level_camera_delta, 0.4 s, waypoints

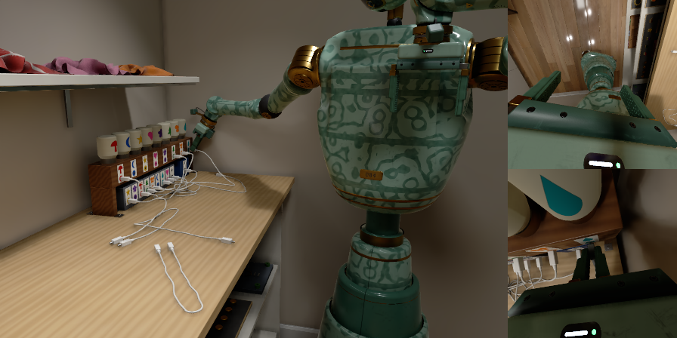R -261 292 1679, -50 86 12, 24 0 97, 11. L 339 54 782, 0 100 0, -83 0 56, 110. Base. Camera 412, 0 22 97, 100 0 0

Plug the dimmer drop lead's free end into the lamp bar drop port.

R494502502500500500489 L499500501500500500500 B500500500
